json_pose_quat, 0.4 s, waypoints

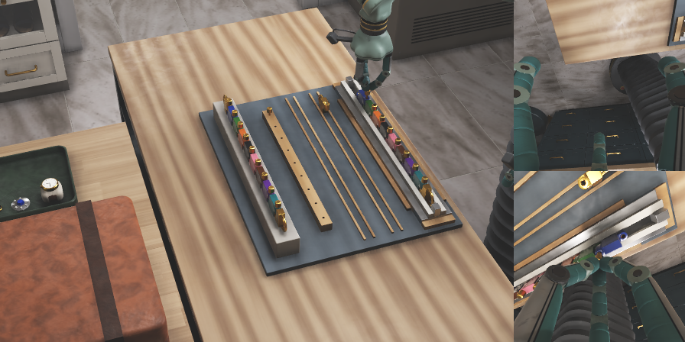R 305 -452 985, 0 0 -100, -99 -13 0, 0, tips 0 -8 147, 7 4 148, -7 4 148. L 519 152 1175, 0 0 -100, 0 -100 0, 142, tips 0 82 147, 71 -41 147, -71 -41 147. Base. Camera 1487 592 2136, -46 -57 -67, -77 64 -2
{"right": {"position": [0.305, -0.452, 0.985], "rotation": [0.002, -0.753, 0.658, 0.000], "gripper": 0.000, "thumb": [0.000, -0.008, 0.147], "index": [0.007, 0.004, 0.148], "middle": [-0.007, 0.004, 0.148]}, "left": {"position": [0.519, 0.152, 1.175], "rotation": [0.000, -1.000, 0.000, 0.001], "gripper": 0.142, "thumb": [0.000, 0.082, 0.147], "index": [0.071, -0.041, 0.147], "middle": [-0.071, -0.041, 0.147]}, "base": [0.000, 0.000, 0.000]}

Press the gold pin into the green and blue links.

{"right": {"position": [0.305, -0.453, 0.965], "thumb": [0.000, -0.003, 0.145], "index": [0.000, 0.000, 0.144], "middle": [0.000, 0.000, 0.144]}}
